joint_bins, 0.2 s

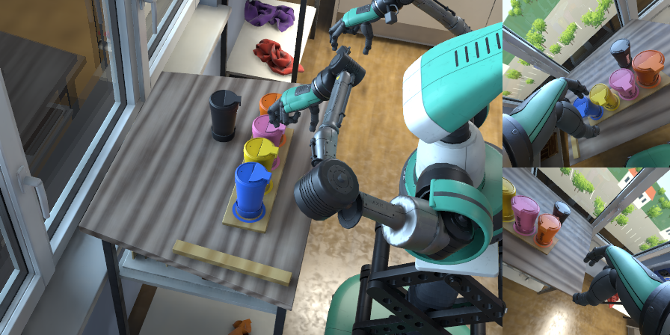R joints 127 115 -74 134 97 -90 20, 334 -399 259, 0 0 -100, 100 0 0, 70, tips 15 4 125, 23 89 125, 6 90 125, -10 40 66, -22 39 59. L joints 130 21 -85 112 84 -95 90, 425 -42 264, -3 1 -100, -100 1 3, 70, tips 14 -4 124, 24 -89 126, 6 -90 125, -10 -40 66, -21 -39 59. Torso joints 181. Base. Camera 312 1131 1333, 12 -68 -72, -97 -23 5

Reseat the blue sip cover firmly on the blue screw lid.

128 128 128 128 128 128 128 186 128 128 128 128 128 128 128 128 128 128 128 128 128 128 128 128 129 128 129 128 128 128 188 128 128 128 128 128 128 128 128 128 128 128 128 128 128 128 128 128 128 128
